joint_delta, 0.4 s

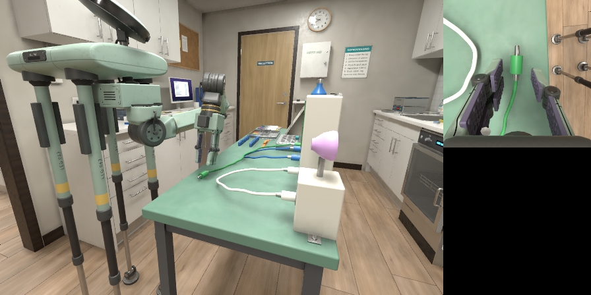R joints -71 94 58 137 -124 -94 22, 499 -46 943, -3 -26 -97, -100 10 0, 38. Torso joints 589. Base. Camera 796 -627 1154, -37 89 -26, 93 38 0

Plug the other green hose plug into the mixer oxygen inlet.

R495478543522541516516500 B500500500
